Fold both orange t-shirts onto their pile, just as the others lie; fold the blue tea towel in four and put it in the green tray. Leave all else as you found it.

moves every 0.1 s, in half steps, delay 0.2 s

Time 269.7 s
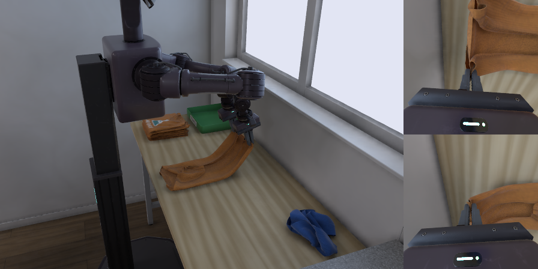C527 R553681594525596510410527465005e539587519 L538681629526596510410528466004e472611676

R453470480504500490500 L455468482504500493500e504454514
R465480485502500494500 L467480487502500494500e505464507
R483490493 L483490493e504480501
R494498498
hold
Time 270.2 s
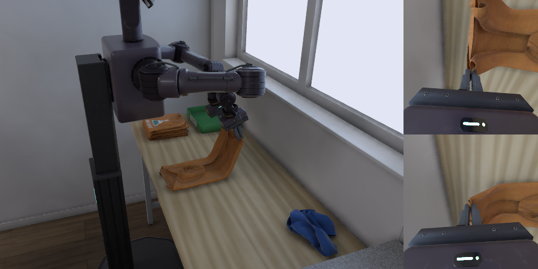C527 R542674590532594513412534466005e539584515 L528674625532594512412535467004e472600680

hold
hold
hold
R497498500 L498500499
R500500503 L501502498
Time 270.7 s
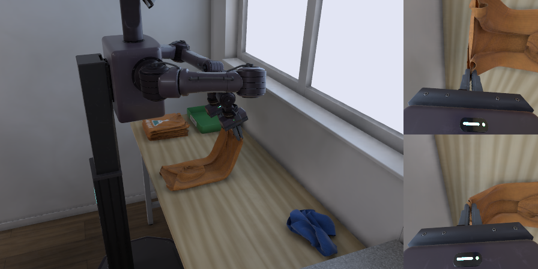C527 R542674590531594513412534466005e539584515 L528674625532594512412534467004e472600680

hold
L500498500
hold
hold
hold
R498500499
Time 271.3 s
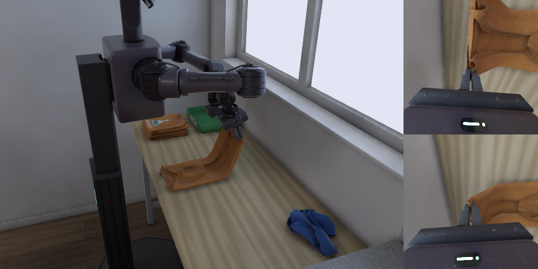C527 R543675591531594513412534466005e539584515 L529675625532594512412534467004e473600680

B499500500
B490500500
B476500500
R491494498500500497500 B461500501
B450499501
B445499501
